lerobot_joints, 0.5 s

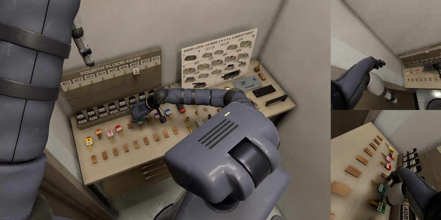R joints 38 44 -55 93 61 -48 -27, 551 -186 37, 15 -9 -98, 51 86 0, 23, tips 15 20 125, 15 73 125, 7 44 75, -10 40 66, -21 39 60. L joints 155 12 -91 59 112 -108 50, 411 48 762, 0 0 -100, -100 0 0, 96, tips 15 12 123, 21 -106 124, 4 -106 125, -13 -107 122, -28 -104 102. Torso joints 816. Base. Camera 53 176 1061, 37 -40 -84, -73 -69 1
{"right_j1.pos": 37.5, "right_j2.pos": 44.3, "right_j3.pos": -55.0, "right_j4.pos": 92.8, "right_j5.pos": 61.3, "right_j6.pos": -48.0, "right_j7.pos": -26.7, "right_grip.pos": 24, "right_thumb_x.pos": 15.1, "right_thumb_y.pos": 20.2, "right_thumb_z.pos": 124.7, "right_index_x.pos": 15.1, "right_index_y.pos": 72.9, "right_index_z.pos": 125.1, "right_middle_x.pos": 6.5, "right_middle_y.pos": 43.7, "right_middle_z.pos": 74.5, "right_ring_x.pos": -9.6, "right_ring_y.pos": 40.1, "right_ring_z.pos": 66.0, "right_little_x.pos": -21.3, "right_little_y.pos": 39.4, "right_little_z.pos": 59.6, "left_j1.pos": 155.1, "left_j2.pos": 12.2, "left_j3.pos": -91.0, "left_j4.pos": 58.8, "left_j5.pos": 111.6, "left_j6.pos": -108.1, "left_j7.pos": 49.9, "left_grip.pos": 100, "left_thumb_x.pos": 15.0, "left_thumb_y.pos": 12.0, "left_thumb_z.pos": 123.1, "left_index_x.pos": 21.1, "left_index_y.pos": -105.7, "left_index_z.pos": 124.2, "left_middle_x.pos": 4.0, "left_middle_y.pos": -106.2, "left_middle_z.pos": 125.3, "left_ring_x.pos": -12.5, "left_ring_y.pos": -106.9, "left_ring_z.pos": 121.5, "left_little_x.pos": -28.1, "left_little_y.pos": -104.4, "left_little_z.pos": 102.2, "t1.pos": 815.7, "forward.pos": 0.0, "left.pos": 0.0, "turn_left.pos": 0.0}

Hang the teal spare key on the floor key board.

{"right_j1.pos": 36.7, "right_j2.pos": 42.5, "right_j3.pos": -55.6, "right_j4.pos": 89.3, "right_j5.pos": 61.2, "right_j6.pos": -45.8, "right_j7.pos": -29.0, "right_grip.pos": 24, "right_thumb_x.pos": 14.7, "right_thumb_y.pos": 19.7, "right_thumb_z.pos": 124.7, "right_index_x.pos": 15.0, "right_index_y.pos": 72.9, "right_index_z.pos": 125.1, "right_middle_x.pos": 6.5, "right_middle_y.pos": 43.8, "right_middle_z.pos": 74.6, "right_ring_x.pos": -9.7, "right_ring_y.pos": 40.1, "right_ring_z.pos": 65.4, "right_little_x.pos": -21.1, "right_little_y.pos": 39.4, "right_little_z.pos": 59.7, "left_j1.pos": 155.0, "left_j2.pos": 12.2, "left_j3.pos": -91.0, "left_j4.pos": 58.7, "left_j5.pos": 111.6, "left_j6.pos": -108.0, "left_j7.pos": 49.8, "left_grip.pos": 100, "left_thumb_x.pos": 15.0, "left_thumb_y.pos": 12.0, "left_thumb_z.pos": 123.1, "left_index_x.pos": 21.1, "left_index_y.pos": -105.7, "left_index_z.pos": 124.2, "left_middle_x.pos": 4.0, "left_middle_y.pos": -106.2, "left_middle_z.pos": 125.3, "left_ring_x.pos": -12.5, "left_ring_y.pos": -106.9, "left_ring_z.pos": 121.5, "left_little_x.pos": -28.1, "left_little_y.pos": -104.4, "left_little_z.pos": 102.2, "t1.pos": 815.8, "forward.pos": 0.1, "left.pos": 0.0, "turn_left.pos": 0.0}
